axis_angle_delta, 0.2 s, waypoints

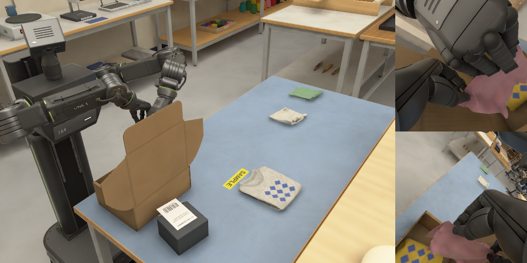R 455 70 262, 0 -1 -100, -1 100 -1, 0, tips 10 32 105, 14 42 105, 2 42 105, -11 38 103, -24 40 92. L 546 70 263, 14 -1 -99, 0 100 -1, 0, tips 12 -34 105, 18 -47 105, 2 -44 105, -10 -40 103, -23 -41 92. Base. Camera 1281 -561 882, -56 62 -55, 76 65 -4

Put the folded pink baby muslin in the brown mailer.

right position: 0.1 2.5 -2.3; rotation: 0.76 -0.60 -0.24 0.5; thumb: 0.5 2.2 -0.9; index: 0.2 -1.2 -0.5; middle: 0.1 -0.6 -0.3; ring: 0.0 0.0 0.0; little: 0.0 0.1 0.0
left position: 0.1 2.5 -2.4; rotation: 0.61 0.78 -0.12 0.4; thumb: 0.3 -2.0 -0.9; index: -0.1 1.0 -0.4; middle: 0.1 0.5 -0.2; ring: 0.0 0.0 0.0; little: 0.0 0.1 0.0
base: 0.0 0.0 0.0
